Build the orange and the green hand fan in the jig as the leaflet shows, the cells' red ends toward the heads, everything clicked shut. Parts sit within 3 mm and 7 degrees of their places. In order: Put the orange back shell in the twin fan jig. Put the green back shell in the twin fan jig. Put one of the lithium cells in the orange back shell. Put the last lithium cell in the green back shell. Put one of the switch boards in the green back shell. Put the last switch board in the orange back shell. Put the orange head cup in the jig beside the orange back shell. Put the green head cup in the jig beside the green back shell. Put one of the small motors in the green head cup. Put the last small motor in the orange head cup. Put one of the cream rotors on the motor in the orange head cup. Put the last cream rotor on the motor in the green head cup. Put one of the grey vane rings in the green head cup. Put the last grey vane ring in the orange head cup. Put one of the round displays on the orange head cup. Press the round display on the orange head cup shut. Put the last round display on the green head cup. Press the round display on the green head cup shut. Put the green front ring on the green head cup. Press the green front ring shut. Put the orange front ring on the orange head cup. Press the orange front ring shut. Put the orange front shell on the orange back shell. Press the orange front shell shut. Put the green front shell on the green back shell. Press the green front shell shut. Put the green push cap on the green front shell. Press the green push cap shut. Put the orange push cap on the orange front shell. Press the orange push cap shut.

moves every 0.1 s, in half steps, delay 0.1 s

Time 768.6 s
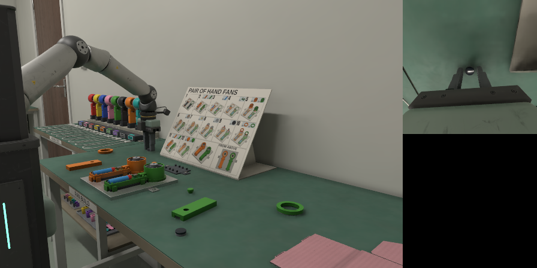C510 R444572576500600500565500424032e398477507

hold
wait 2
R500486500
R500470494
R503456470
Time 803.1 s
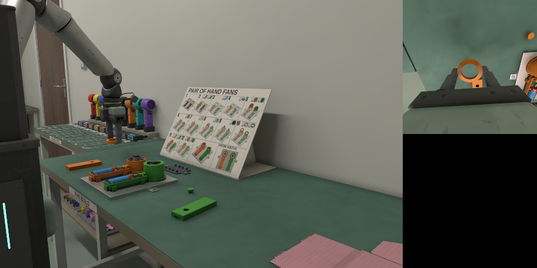C510 R419555538500600501566501425058e380442477

R565476401
R565480403
R565484403
R561490405
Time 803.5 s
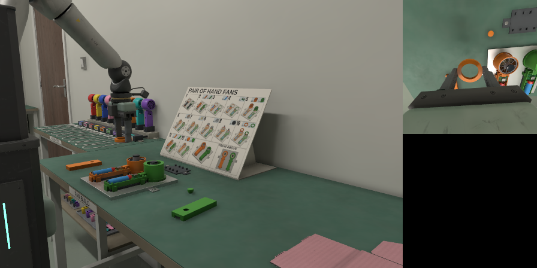C510 R434550516500600501566501425058e384436463

R558500409
R545516430
R530526456
R515528477
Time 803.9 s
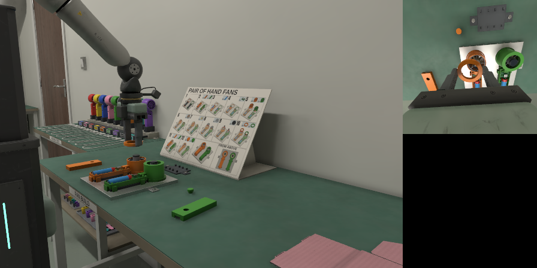C510 R445550497500600501566501425058e388434457

R506522492
R500514500
R500506502
R500502500
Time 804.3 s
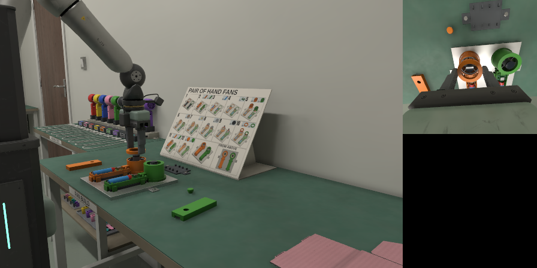C510 R447555494500600500566500425058e390436459

R500502500
hold
hold
hold
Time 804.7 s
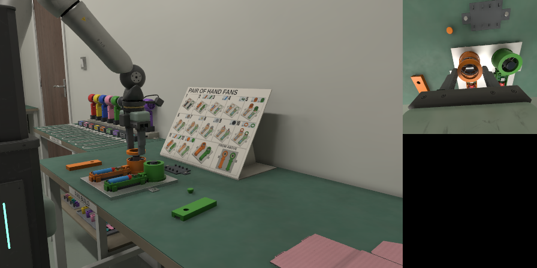C510 R447556494500600500566500425058e390436459

R500506500
R498512500
R498516500
R500516500
R500512502
